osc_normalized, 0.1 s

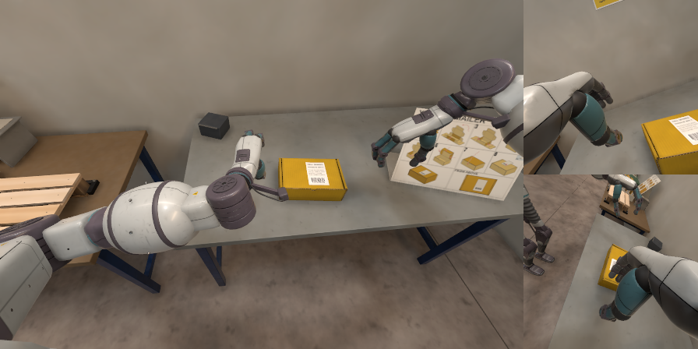R 625 -381 1046, -5 -11 -99, 10 99 -12, 70, tips 21 13 153, 30 103 154, 6 104 154. L 608 36 1050, 60 -18 -78, -80 -17 -57, 70, tips 21 -13 153, 30 -103 155, 6 -103 154. Base. Head 3 49. Camera 159 4 1496, 65 4 -76, 6 -100 0

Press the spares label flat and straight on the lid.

[0.000, 0.000, 0.000, 0.000, 0.000, 0.000, -0.18, 0.000, 0.000, 0.000, 0.000, 0.000, 0.000, 0.000, 0.000, 0.000, 0.000, 0.000, 0.000, 0.000, 0.000, 0.000, -0.17, 0.000, 0.000, 0.000, 0.000, 0.000, 0.000, 0.000, 0.000, 0.000, 0.000, 0.000, 0.000, 0.000, 0.000]
